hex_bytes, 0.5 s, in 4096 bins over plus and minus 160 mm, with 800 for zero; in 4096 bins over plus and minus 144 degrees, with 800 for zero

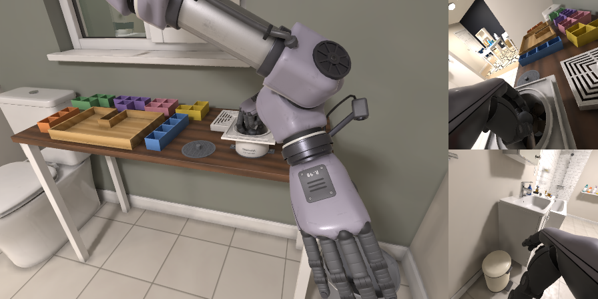R 170 293 223, 43 90 -5, -11 0 -99, 96, tips 15 -12 123, 26 105 124, 5 106 125, -16 106 122, -40 102 103. L 73 361 716, 0 100 0, 99 0 17, 18, tips 14 -28 124, 22 -60 125, 5 -62 125, -12 -41 58, -27 -39 53. Base. Camera 427, -2 51 86, 100 3 0

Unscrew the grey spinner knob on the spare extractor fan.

8008008008008008000008008008008008008008008008008008008008008008008068027FE8007FF61DF8680A7D27E78008117F38008197EC7FE7F57F37FD7F37DF800800800
